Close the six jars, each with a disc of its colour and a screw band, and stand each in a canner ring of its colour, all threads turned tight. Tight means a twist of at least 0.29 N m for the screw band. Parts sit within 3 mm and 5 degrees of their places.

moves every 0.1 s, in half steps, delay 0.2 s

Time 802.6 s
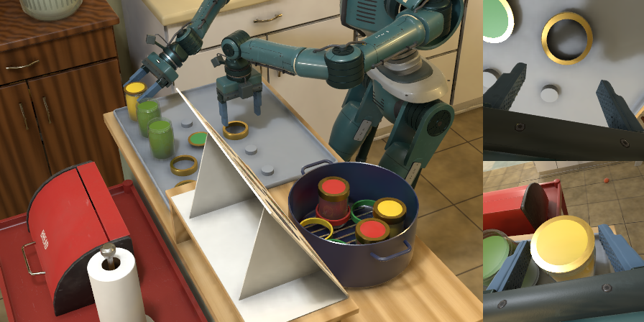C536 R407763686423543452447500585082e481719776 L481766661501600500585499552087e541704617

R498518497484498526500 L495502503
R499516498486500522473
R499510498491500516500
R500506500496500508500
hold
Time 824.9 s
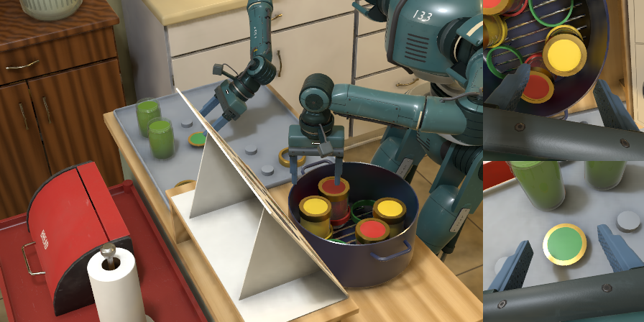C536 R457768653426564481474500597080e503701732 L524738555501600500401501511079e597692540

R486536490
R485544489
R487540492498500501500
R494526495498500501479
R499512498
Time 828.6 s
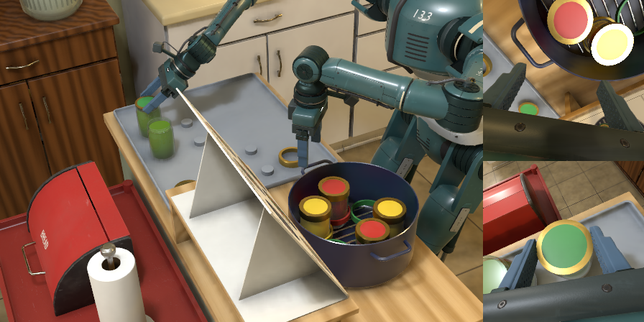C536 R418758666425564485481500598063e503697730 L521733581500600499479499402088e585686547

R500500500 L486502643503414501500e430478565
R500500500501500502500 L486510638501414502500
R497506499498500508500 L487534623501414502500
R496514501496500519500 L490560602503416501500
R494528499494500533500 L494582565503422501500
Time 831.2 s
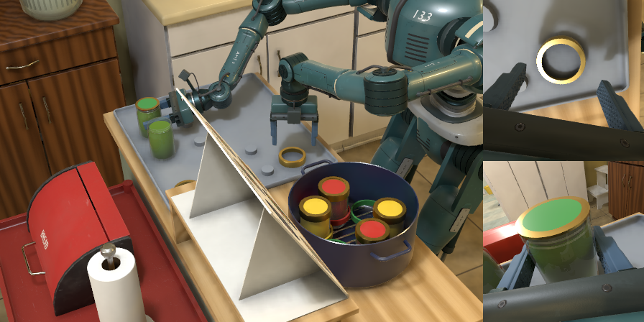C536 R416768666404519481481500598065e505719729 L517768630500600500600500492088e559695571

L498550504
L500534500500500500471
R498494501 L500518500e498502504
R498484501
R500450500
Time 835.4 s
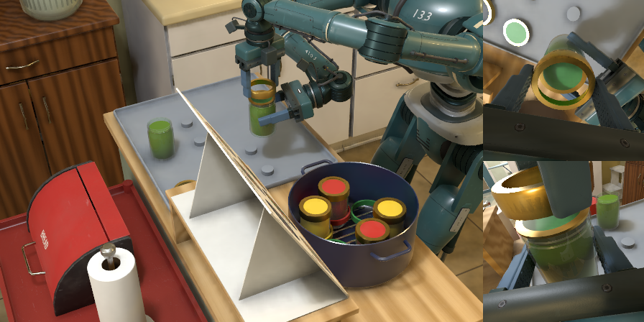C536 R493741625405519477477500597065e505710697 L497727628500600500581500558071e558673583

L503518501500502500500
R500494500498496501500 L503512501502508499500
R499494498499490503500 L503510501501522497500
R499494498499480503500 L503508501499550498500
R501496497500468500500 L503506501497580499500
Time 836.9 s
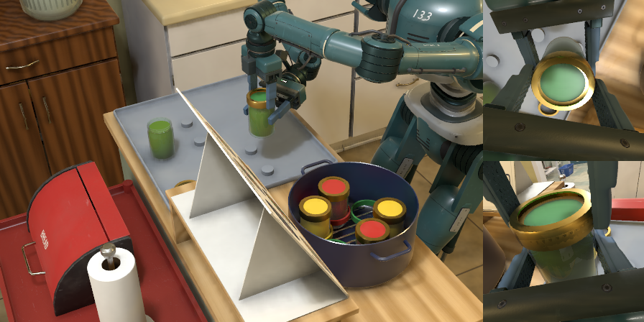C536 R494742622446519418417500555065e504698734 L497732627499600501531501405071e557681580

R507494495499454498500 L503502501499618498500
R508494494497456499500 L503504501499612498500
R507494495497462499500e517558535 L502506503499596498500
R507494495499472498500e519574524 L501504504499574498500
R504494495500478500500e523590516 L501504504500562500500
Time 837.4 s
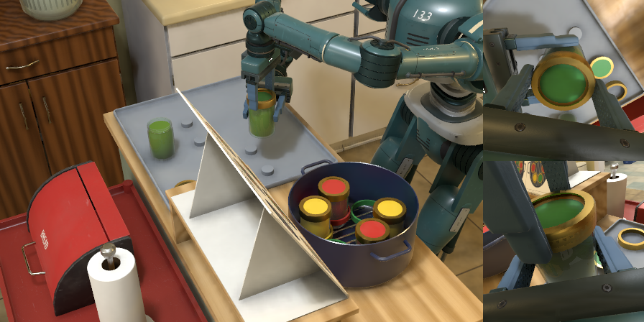C536 R496742622483519403401500517065e508707746 L497732627500600500435500424071e556683580

R504494495500476500500e528600505 L501504504500564500500
R502496496500468500500e525592487 L501506504500582500500
R505494497498460497500 L502504503501604497500
R505494497498456497500 L502504503501614497500
R505492497499456496500 L502502503502618499500
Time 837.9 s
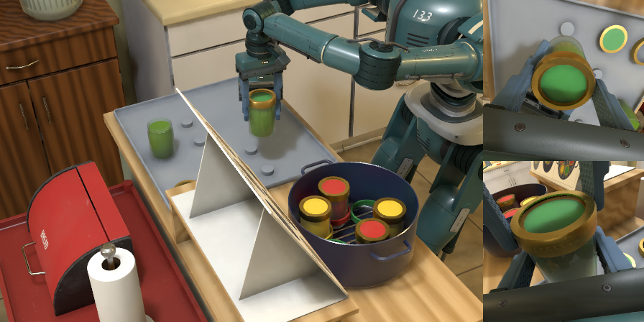C536 R497742622508520402400498491065e514729746 L497732627500600499402499480071e556685580

R503492498499456496500 L503502505500618500500
R503492498499456496500 L503502505500618500500
R503492498499456496500 L505504507500620500500
R503492498501456494500 L505504507501620497500
R502492496502456496500 L505504507501618497500
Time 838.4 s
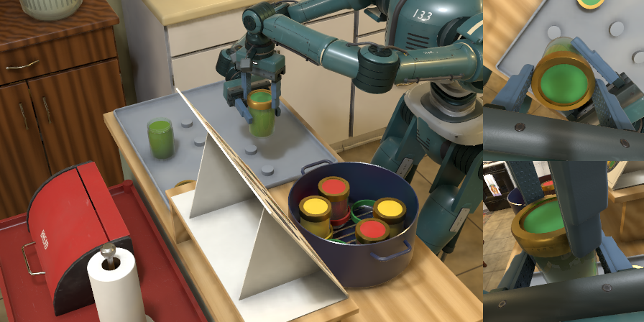C536 R498742623547520414412498452065e511732732 L497732627499600499433500574071e556687580

R502492496501458497500 L505504507499614496500
R501492497501462497500 L505504507499604496500
R501492497501468497500e490468425 L506502508501590497500
R499492496502476499500e494470441 L507502507501568497500
R499492496500484500500e497480456 L507502507502546496500
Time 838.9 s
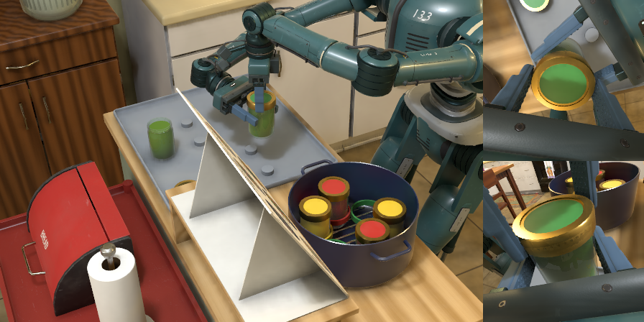C536 R499742624576520438437499422065e507727712 L496733627499600499524501597071e555688580

Re498488472 L505502511502528496500
hold
L505504511503508501500
R504494492501498497500
hold
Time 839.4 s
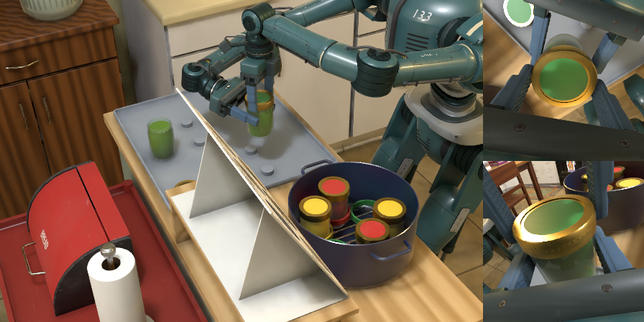C536 R499742625582520446445499417065e506724707 L497733626500600498549501587071e555688580

L502502511
hold
R503494491501498497523
L502500511503502498500
L503498508502498499500
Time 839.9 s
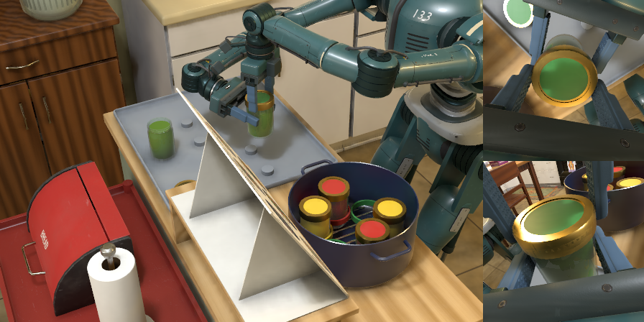C536 R499742624582520446445500416066e506724707 L497733626499600499550501587071e555688580

hold
R503502501 L502494499500496500500
R496508505 L508490494500484500500
R487520506500502500500 L520484486501468502500
R473536506500510500500 L543472468501440502500
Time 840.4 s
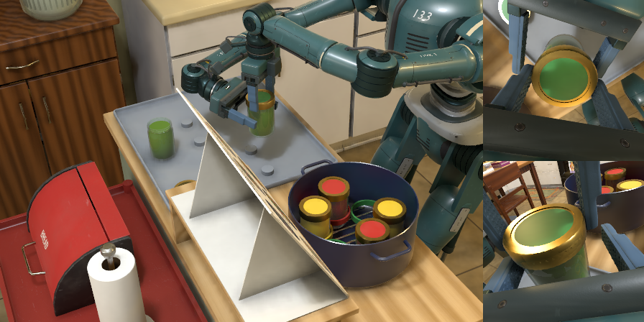C536 R499742624582519447446500416088e506724705 L498733627500600500548500588071e555688580

R461548503498520501500 L569462445501414502500
R453546491498536501500 L589460425500398500500
R451538478499552498500 L598464409502392499500e585480401
R453524467499562498500 L598476402502392499500e597484404
R454516464499566498500 L598488399502390499500e606492410
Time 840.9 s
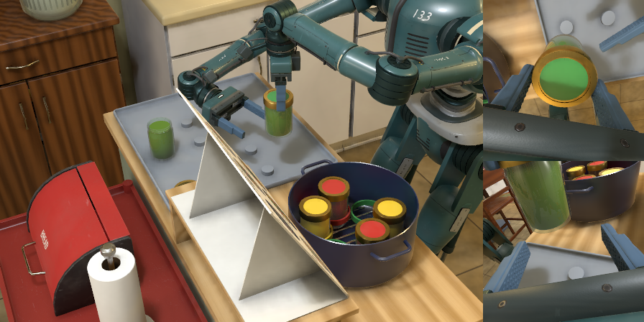C536 R490752623571519432431500428088e508729710 L513726614499600500481500598071e569684560

R455512463499566498500 L594496400502390499500e611500422
R454512464499566498500 L594496397500388500500e620504430
R455514466500566500500 L593498395500390500500e625508441
R454512468500568500500 L591496396502390499500e627514452
R455512470499568498500 L580498409502390499500e614510468
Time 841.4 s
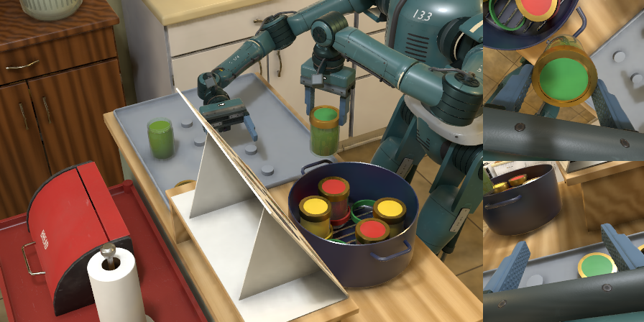C536 R478756614522519404403500478088e512737726 L537724588499600500408499538071e599684540

R455512473499566498500 L561498427500392500500
R456510474497564499500 L539498451500396500500
R455510480498562501500e462428456 L521496471500402500500
R455514484502564499500 L507498485500420500500
R452520487509566496500 L501498494500442500500
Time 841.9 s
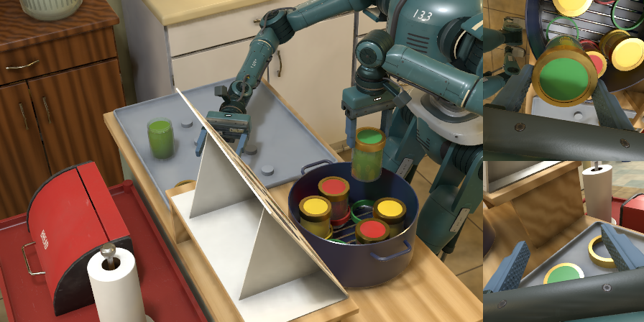C536 R466759606465519408406501535088e507727724 L554724569500600500416500445071e619687535

R458520488518562488500 L499498498500468500500
R466520489527556476500
R473520492531552467500e506466409 L500496500500498500500
R477520491531548457500e515476412
R487520492529540454500
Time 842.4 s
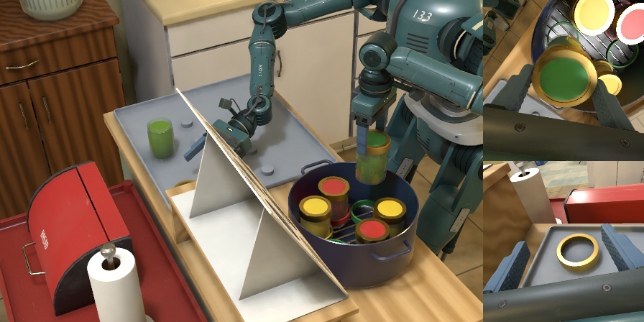C536 R456764602427536442438500578088e505716701 L554724567500600500441500419071e619687535

R497510495519524468500
R502506499508510483500
R500502500503504493500
hold
hold
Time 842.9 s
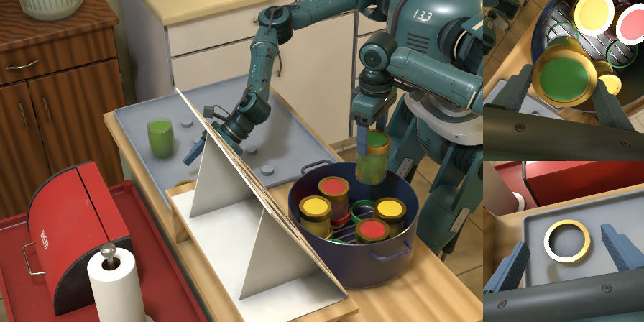C536 R453768601430564468459500591088e508713689 L554724567500600500441500419071e619687535

L500498500
hold
R498502501 L500500500
R492510498 L501510502
R484524494 L503524501
R477540487 L503544501
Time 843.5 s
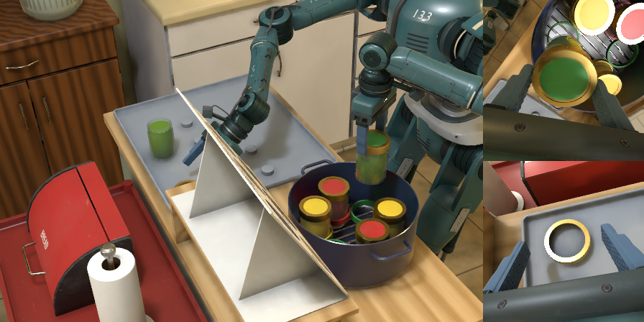C536 R452769601430564469459500591088e508713688 L554724567500600500441500419071e620687535

R475546485 L502560499
R484538491 L500568500
R493526497498500501470 L500568500e506516498
L501566502e506512498
L502562499
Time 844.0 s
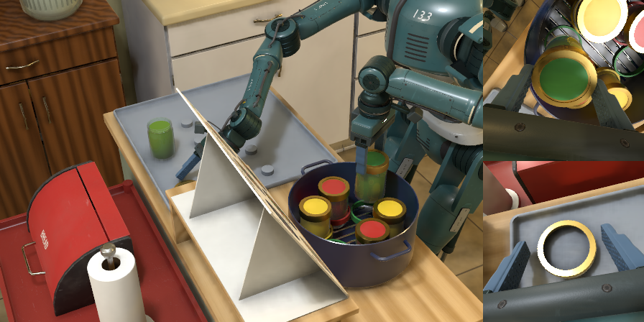C536 R448779599430564469459500591084e512719682 L554740567500600500441500419071e621692534

R500500500 L500554500
L500546500
L501536502
R500496500 L500526500
R500482500 L500516500
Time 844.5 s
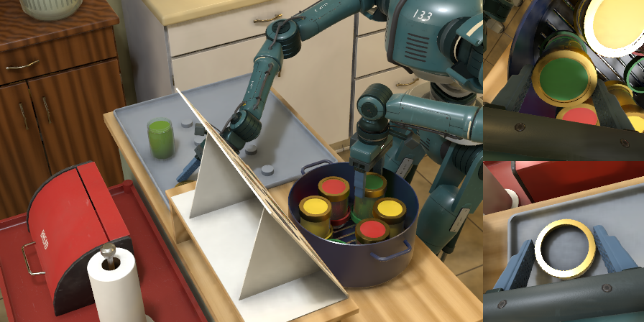C536 R448779599430564469459500591071e512719682 L554754567500600500441500419071e622696534

R505464504 L500510500
R522454511500498500500
R545456523502496499500 L500506500500500500510
R575476536502494499500 L500506500500500500507
R600494548500490500500e473486574 L501502502
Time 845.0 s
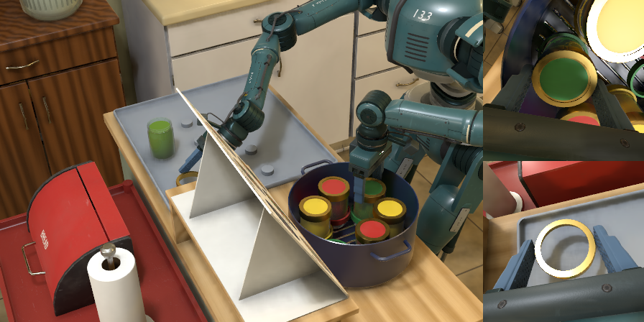C536 R452770601430564468458500591071e508715689 L554757567500600500441500419073e621697534

R622504557500488500500 L501498502
R627504561502490499500 L500494500
R632506562502490499500 L500482500
R632504562502488499500 L500462500
R632506562502488499500 L501434502
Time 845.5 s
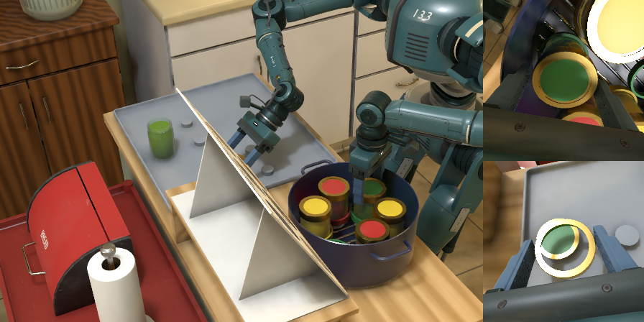C536 R483769614434564461450500586071e504713706 L554756567500600500441500419078e621697534

R623510559502490499500 L501418502
R606526549500492500500 L500428500
R577540535500494500500 L500454500
R544546518 L499478498
R517536508500498500516
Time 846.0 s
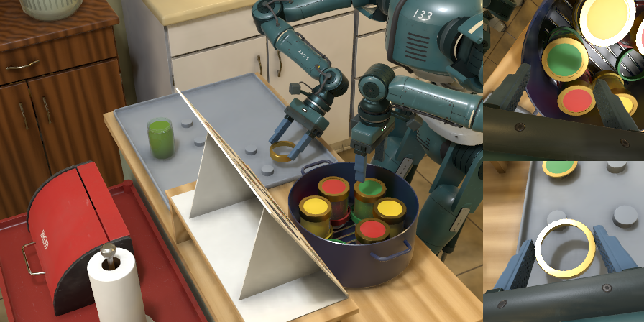C536 R512773627437564456442500582071e504719712 L554739568500600500441500419078e621692534

R504520502
hold
hold
hold
hold
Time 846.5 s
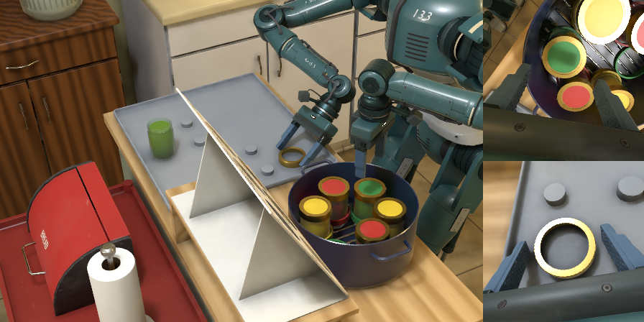C536 R514778628438564455442500581087e505723712 L554739567500600500441500419078e621692534

hold
R500494500
R500484500
R500456500
R500438500
R502450499
R500476500
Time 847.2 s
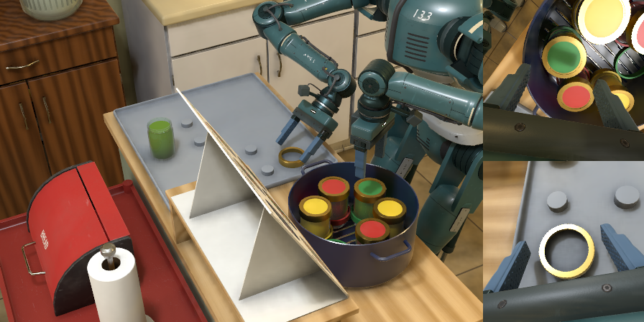C536 R514770628438564455442500581087e504719712 L554739567500600500441500419078e621692534

R500492500
hold
hold
R499500498500500500493e498492497
R483494490
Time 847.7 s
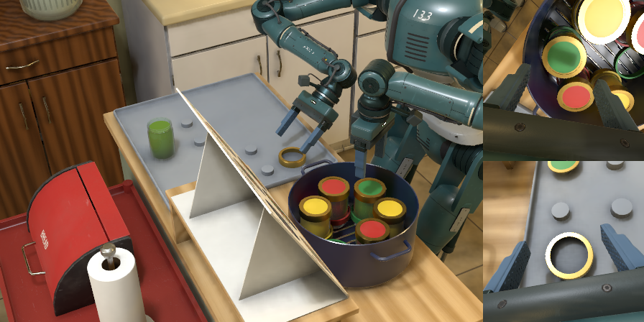C536 R514766628438564455442500581087e504717712 L554739567500600500441500419078e621692534

R462488480
R428482462
R402482446502502499500
R384496437502504499500
R382512433
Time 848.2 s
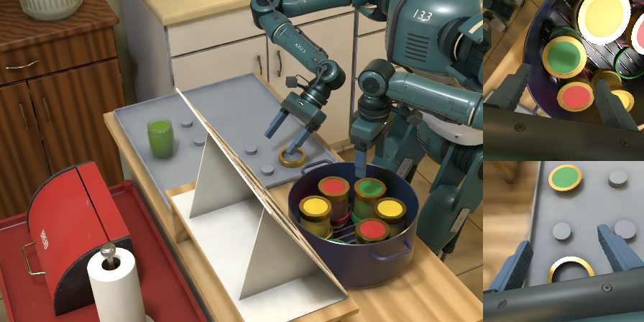C536 R500764621437564456442500582080e503712711 L554738567500600500441500419078e621692534

R397522445498502501500
R422522457
R453516474
R480508489
hold
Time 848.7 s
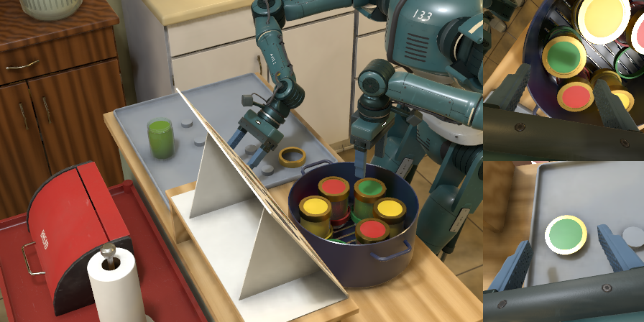C536 R476768609436564457444500583080e504713704 L554739567500600500441500419078e621692534

R500500500500500500500
hold
hold
R497510495
R489520491
R481536486
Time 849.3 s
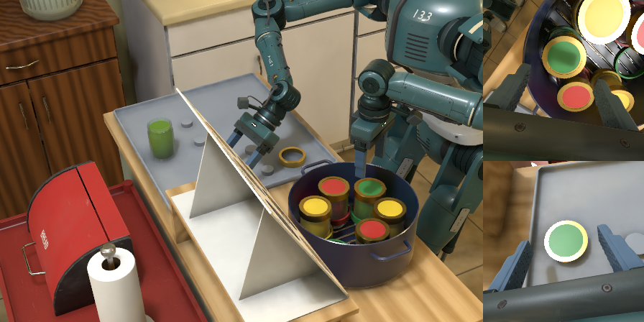C536 R476769608436564457444500583080e504713704 L554738567500600500441500419078e621692534

R477544484
R485540489
R494526495500500500479
R499512498
hold
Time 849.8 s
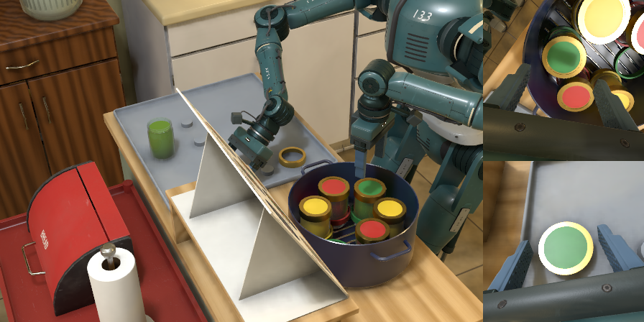C536 R472778605437564457444500583080e506718700 L554739567500600500441500419078e621692534

R500500500
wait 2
R500498500500500500494
R498484501
R496464505
R482432527500504500500
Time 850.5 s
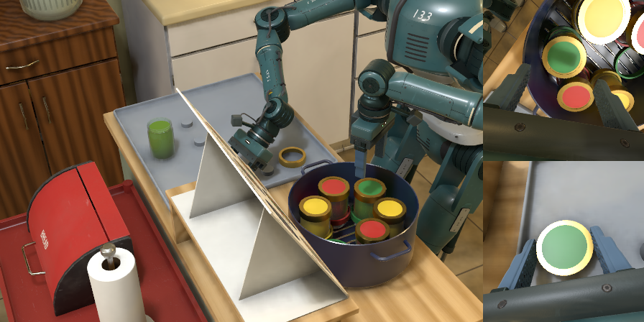C536 R472778605437564457444500583064e506718700 L554739567500600500441500419078e621692534

R466408553500510500500e481440550
R443402583500514500500e482434576
R426412604499518498500
R416440618499520498500
R417468615500520500500
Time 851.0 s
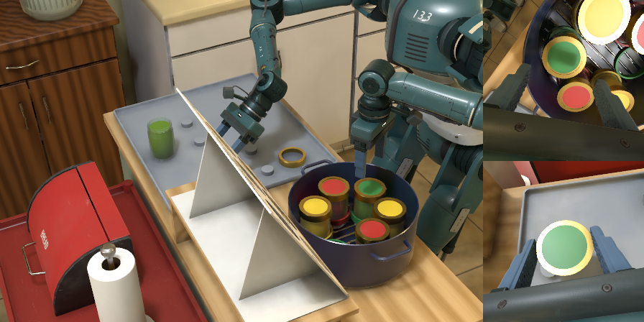C536 R463758618433564462450500587064e502705715 L554738567500600500441500419078e621692534

R424488605500518500500
R441496584500514500500
R463500552500508500500
R481500525500504500500
hold
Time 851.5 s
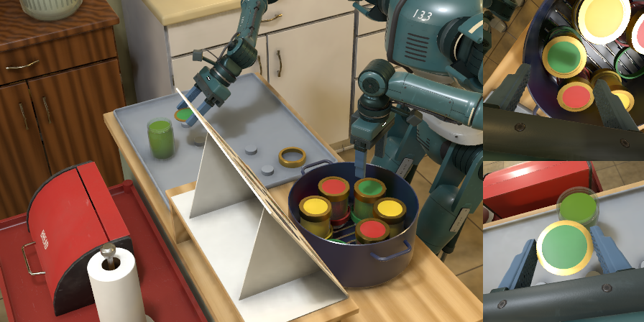C536 R444752645429564472464500593064e503702731 L554739567500600500441500419078e621692534

hold
R500502500
hold
hold
hold
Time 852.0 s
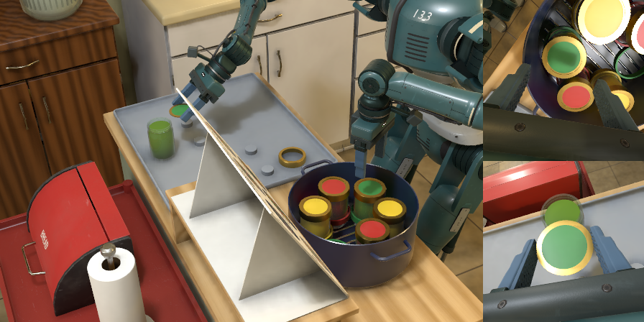C536 R443752646428564473465500594064e503702732 L554739567500600500441500419078e621692534

R485498493 L490494517500488500500
R467498487 L477486540500474500500e462480504
R445502480 L457480571500454500500
R431504474 L440476597500436500509
R444508478 L429482616501424502500
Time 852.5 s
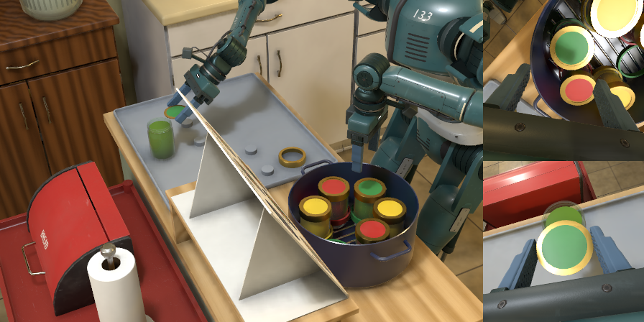C536 R436752644428564473465500594064e503702727 L550736575500600500457500410078e613689535

R467512487 L427490620501420502500e376464553
R487512495 L427498623503418501500e380466565
R497510499 L426500621501418502500
R500512500 L425506624501416502500
R500516500 L429512619501418502500
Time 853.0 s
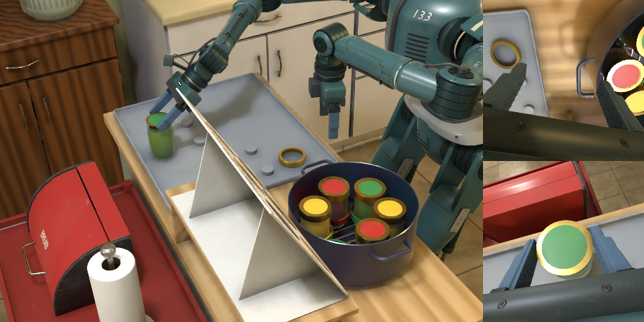C536 R428755641428564473465500594064e502704721 L531734607500600500527499404087e581680551

R500518500 L437540603501418502500
R500520500501500497518 L449570578501418502500
L467598544501416502500
R500520500 L482612517501418502500e476538521
L494608502501426502500
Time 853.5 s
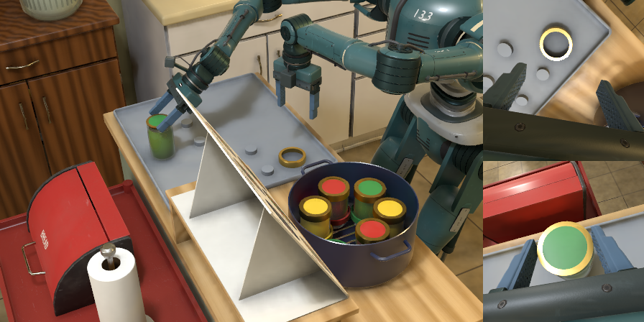C536 R428757641428564474465499594075e502705720 L517746630501600499585499447087e561683571

R502498499498500501500 L502588499501438502500
R500506500496500508500 L502558499501458502500
R496516501492500520500e502514511 L499530498501480502500
R493528500487500533500e504532509 L499510498501494502500
R493534497483500546500 L502504499500498500500
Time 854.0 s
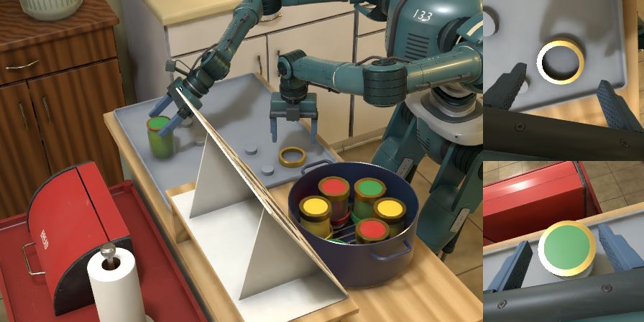C536 R428759641424559472465500594082e502707721 L517766631500600500600500491087e559690572

R495538493480500548500
R494534495481500547473
R498522497485500535500
R501510497492498520500
R500500500
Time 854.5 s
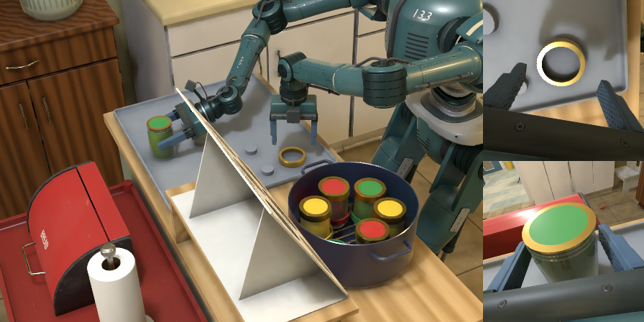C536 R427768640409523466465500594073e506725721 L517767631500600500600500492087e559690572

hold
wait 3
L498510501
L497524502
L496544501
L496556501
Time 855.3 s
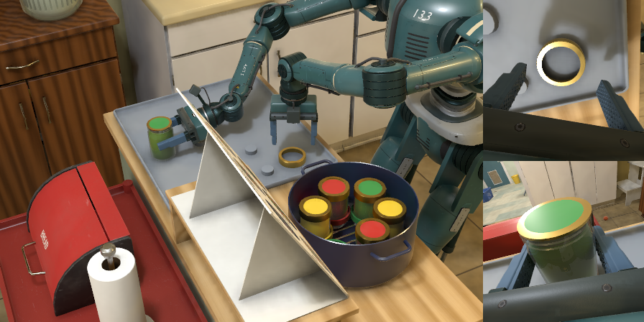C536 R426768640408519465465500594066e506726721 L517768631500600500600500492087e558692573

L497552499
L498534501500500500471
L500516500
hold
hold
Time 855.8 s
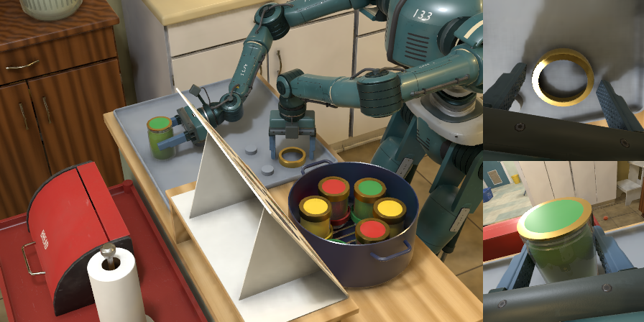C536 R426768640408519465465500594066e506726721 L516779631501600500600499492080e557698574

hold
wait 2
R500498500
R500490500
R500466500
R500436500 L500496500
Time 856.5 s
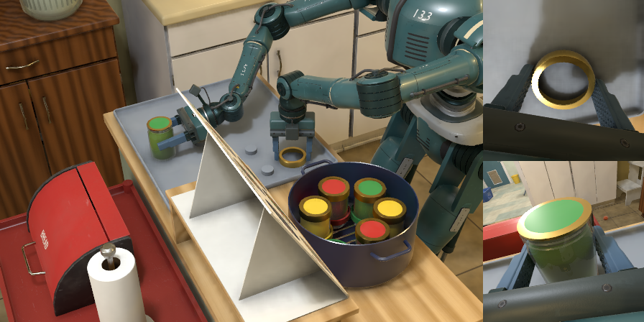C536 R427768640408520465464500593066e506726721 L516779631500600500600500492071e557698574

R501410502 L500480500
R507400500 L502458499
R529406497501502502500 L504420492501494502500
R558424492501504502500e493460515 L508386480500488500500
R593456487500506500500 L517364462500482500500
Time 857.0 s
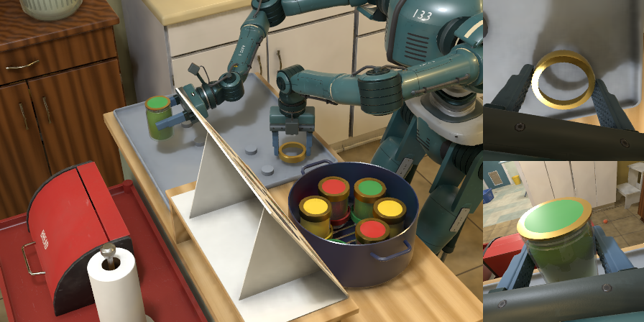C536 R429747640408519466465500594066e504715726 L516770630500600500600500494071e559693572

R615480484500506500500 L525360449500478500500
R631496483500506500500 L528356442500474500500
R631500483498508501500 L526364446501474497500
R630502481498508501500 L515388465501478497500
R632502480499508503500 L497414485499478498500
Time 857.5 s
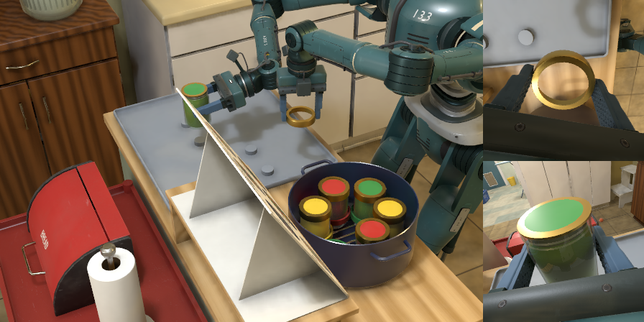C536 R458741636406520471470500595066e504715725 L522734618500600500599500513071e571675561

R624500483501508502500e504524434 L464452515500472500500
R611500485500506500500e505522433 L431482537500464500500e457484561
R579500487498504501500e508520448 L407498552500454500500
R549502493e508514466 L398500556498450501500
R521500498 L421502544499462503500
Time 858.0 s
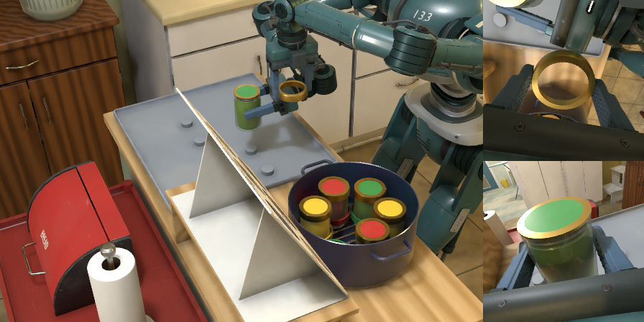C536 R487741632405519476476499597066e505721711 L510722622501600500591499542071e566669573

L450502529499476503500
L476500511501488502500
hold
hold
L500500500
